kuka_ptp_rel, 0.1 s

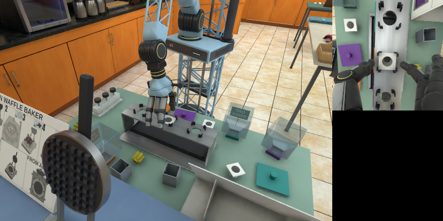R joints -19 37 8 109 18 34 -6, 611 330 188, -7 24 -97, 96 27 -1, 67, tips 0 -47 176, 30 117 163, 0 44 178, -30 115 164. Torso joints 515. Camera 1123 800 732, -58 -54 -61, -69 72 2

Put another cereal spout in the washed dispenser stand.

PTP_REL {A1 0.05, A2 -0.19, A3 0.29, A4 0.28, A5 -0.01, A6 -0.54, A7 -0.43}
GRIP(70.3)
SET_thumb({thumb_x 0.0, thumb_y -1.5, thumb_z 0.0})
SET_middle({middle_x 0.0, middle_y 1.6, middle_z 0.0})
SET_ring({ring_x 0.0, ring_y 3.6, ring_z -2.5})
